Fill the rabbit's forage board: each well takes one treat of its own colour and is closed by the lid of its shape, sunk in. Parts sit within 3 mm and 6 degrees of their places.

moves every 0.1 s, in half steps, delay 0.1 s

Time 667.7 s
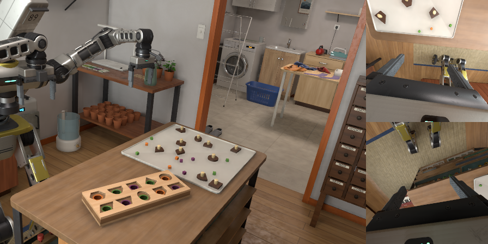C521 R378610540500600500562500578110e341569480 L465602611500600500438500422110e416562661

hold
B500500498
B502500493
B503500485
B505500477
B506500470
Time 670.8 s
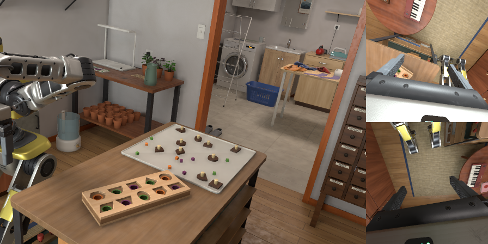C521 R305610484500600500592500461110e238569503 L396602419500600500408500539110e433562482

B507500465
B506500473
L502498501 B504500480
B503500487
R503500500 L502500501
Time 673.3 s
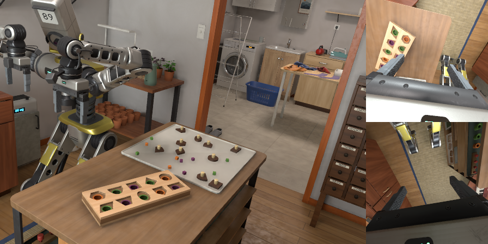C521 R347610576500600500584500445110e282569604 L425602495500600500416500555110e469562546

B462501496
B469500497
B477500498
B486500499
hold
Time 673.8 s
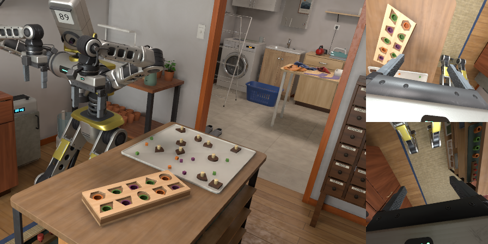C521 R356610591500600500583500444110e292569622 L433602510500600500417500556110e479562562

L500502497 B499500502
B500500506
B500500511
B500500516
B500500520
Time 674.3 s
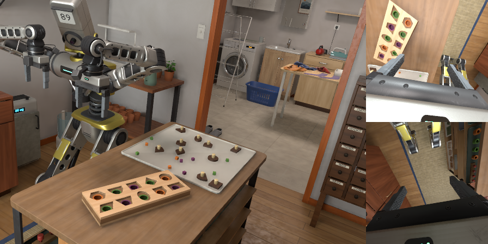C521 R357610590500600500584500446110e293569621 L436602511500600500416500554110e481562564

L502500501 B500500524
B500500529
B499500533
B499500537
B500500541
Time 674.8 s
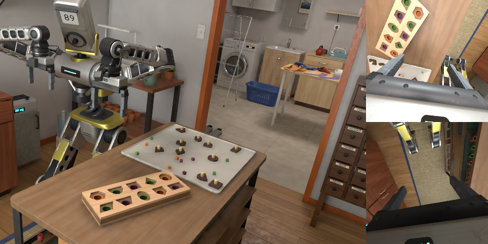C521 R364610587500600500589500455110e296569612 L451602516500600500410500545110e489562573

B500500546
B500500549
L502500501 B500500553
B500500557
R501500498 B500500560
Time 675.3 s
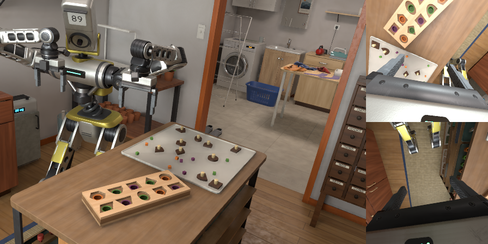C521 R376610582500600500596500472110e305569595 L474602529500600500404500527110e501563591

B500500563
B500500566
B500500569
L502500501 B500500572
B500500574
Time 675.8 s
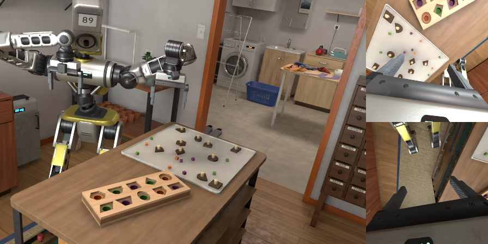C521 R393610579500600500600500497110e321569575 L502602552500600500400500503110e512563618

B500500577
B500500579
B500500581
B500500582
B500500584
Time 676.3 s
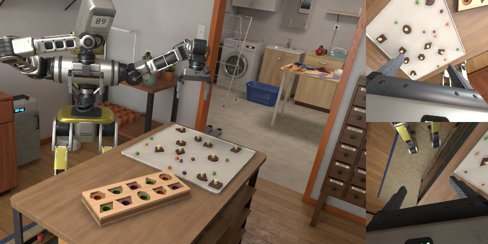C521 R414610582500600500596500526110e345569556 L526602588500600500404500473110e516563654

B500500585
B500500586
B500500587
B500500587
B500500587
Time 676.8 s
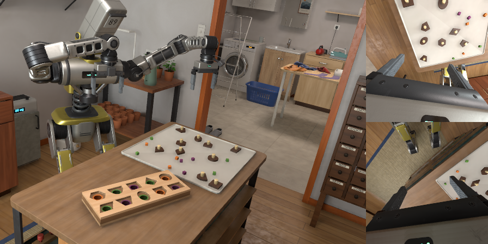C521 R434610591500600500583500556110e377569545 L538602633500600500417500444110e509563692

B500500587
B500500588
B500500587
B500500586
B500500585
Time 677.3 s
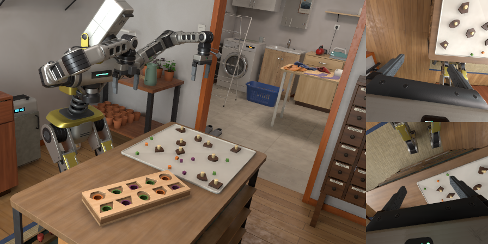C521 R451610607500600500560500580110e412569545 L536602680500600500440500420110e488563727

B500500584
B500500583
B500500581
B500500579
B500500577
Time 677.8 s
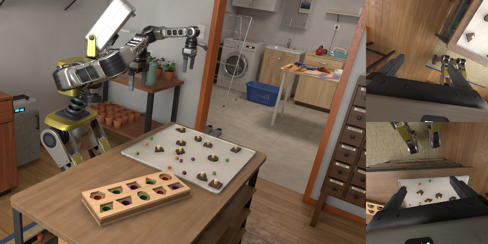C521 R461610626500600500533500594110e444569556 L520602722500600500468500405110e460563752

B500500575
B500500573
B500500570
B500500567
B500500564
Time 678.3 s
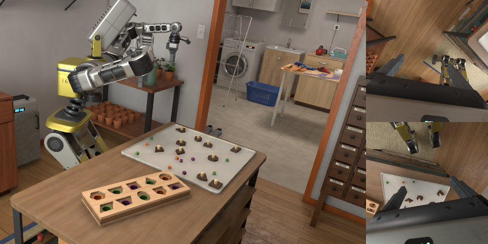C521 R465610645500600500506500600110e468569573 L495602754500600500495500400110e429563766

B500500561
B500500557
L501500498 B500500553
B500500550
B500500547
